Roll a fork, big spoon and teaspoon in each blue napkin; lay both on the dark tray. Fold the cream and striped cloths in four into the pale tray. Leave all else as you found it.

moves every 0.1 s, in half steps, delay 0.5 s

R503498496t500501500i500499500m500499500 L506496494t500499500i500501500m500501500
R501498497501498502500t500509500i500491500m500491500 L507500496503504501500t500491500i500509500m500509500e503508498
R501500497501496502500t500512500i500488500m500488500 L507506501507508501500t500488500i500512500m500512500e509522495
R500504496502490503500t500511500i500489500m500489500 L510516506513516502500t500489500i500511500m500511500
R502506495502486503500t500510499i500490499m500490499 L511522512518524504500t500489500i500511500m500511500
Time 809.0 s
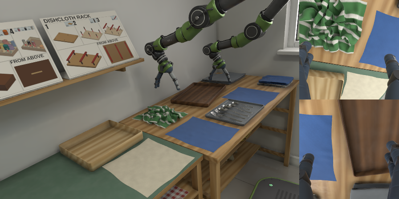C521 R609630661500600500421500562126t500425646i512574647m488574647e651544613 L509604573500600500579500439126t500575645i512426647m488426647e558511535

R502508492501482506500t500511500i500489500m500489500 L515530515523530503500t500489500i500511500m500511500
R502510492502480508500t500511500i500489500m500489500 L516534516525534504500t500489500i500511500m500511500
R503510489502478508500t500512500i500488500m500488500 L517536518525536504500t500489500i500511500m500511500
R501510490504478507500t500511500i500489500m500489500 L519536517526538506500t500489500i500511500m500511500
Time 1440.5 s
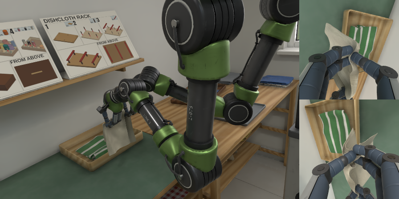C521 R458600488466589531566546440000t500504643i512515644m488513647e567593449 L442602466465589528430455556000t500511642i512498644m488499645e516599377

hold
hold
hold
hold
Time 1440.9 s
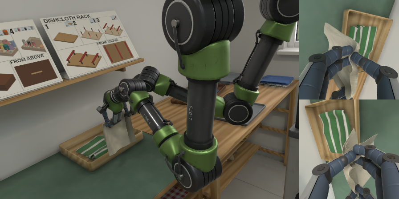C521 R458600488466589531566546440000t500504643i512515644m488513647e567593449 L442602466464589528430455556000t500511642i512498644m488499645e516599377

hold
L502496499
Re494510501 Le495512507
Re489518501 Le492520511
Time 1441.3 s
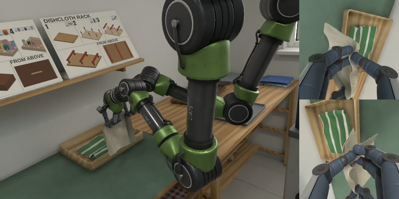C521 R458600488466589531566546440000t500504643i512515644m488513647e567593449 L442602466464589528430455556000t500511642i512498644m488499645e516599377

Re486526503 Le488530516
R503494501e481530504 Le487536518
Re479534503 Le485540522
Re475538505 Le482544526
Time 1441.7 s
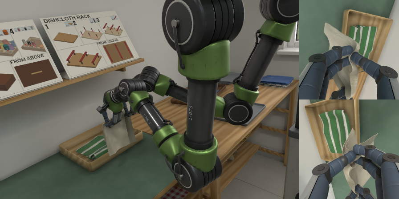C521 R458600488466589531566546440000t500504643i512515644m488513647e567593449 L442601466464589528430455556000t500511642i512498644m488499645e516599377

Re475540505 Le480548530
Re472542504 Le479548532
R502498499e471542505 Le479548532
Re471540505 Le477548533
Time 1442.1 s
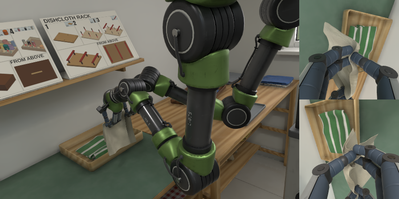C521 R458600488466589531566546440000t500504643i512515644m488513647e565596449 L442601466464589528431455556000t500511642i512498644m488499645e515603378

Re471540505 Le478546535
Re469538506 Le477544536
Re471536505 Le477542533
R502498499e472532504 Le479536532
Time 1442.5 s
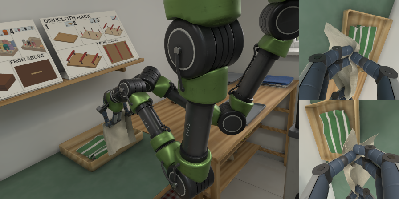C521 R458600489466589531566546440000t500504643i512515644m488513647e562603450 L442601466464589528431455556000t500511642i512498644m488499645e512610382

R503500498e477526504 Le482530526
Re481520504 L502500499e485524522
R503500498 Le488518516
hold
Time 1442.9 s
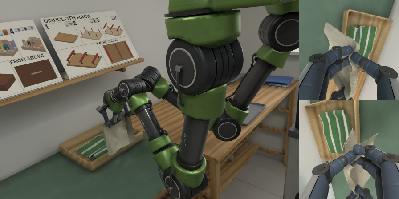C521 R458600489466589531566546440000t500504643i512515644m488513647e557609450 L442601466464589528431455556000t500511642i512498644m488499645e509618388

hold
hold
hold
R497500506501500502500 L499500507503500501500
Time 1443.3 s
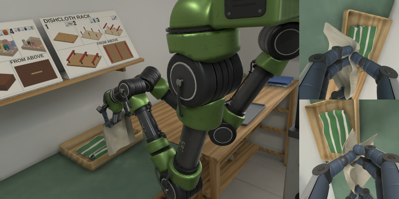C521 R458600488466589531566546440000t500504643i512515644m488513647e553614451 L442601466464589528431455556000t500511642i512498644m488499645e506623392

R491500517503500505500 L493502516505502504500
R483502528506500506500 L483504528507502508500
R478502538508500510500 L477504536508502510500
R473504545510500510500 L472506543510502510500
R468504550512500514500 L470506549511502512500
R466506551512500514500 L466506551512502514500
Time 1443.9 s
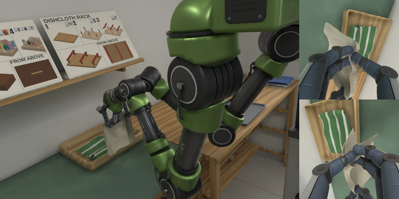C521 R458600488466589531566546440000t500504643i512515644m488513647e553615451 L442601467464589528431455556000t500511642i512498644m488499645e505624393

R466506551512500514500 L466506551513502516500
R466506551512500514500 L466506551513504516500
R466504551512500514500 L466508549513504516500
R466506549512498514500 L464508550512504514500
